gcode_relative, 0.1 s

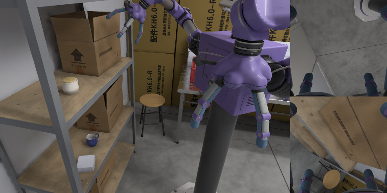R 446 -489 793, 59 -34 -74, -38 -92 12, 195, tips 0 -109 179, 109 0 179, 0 109 179, -109 0 179. L 329 363 694, 0 0 -100, 0 -100 0, 195, tips 0 110 179, 110 0 179, 0 -110 179, -110 0 179. Camera 689 711 1001, -27 -83 -49, -95 31 0

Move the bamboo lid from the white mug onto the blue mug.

T1 G91 G1 X6.3 Y7.0 Z-3.1 A1.1 B0.2 C1.5 S175.9
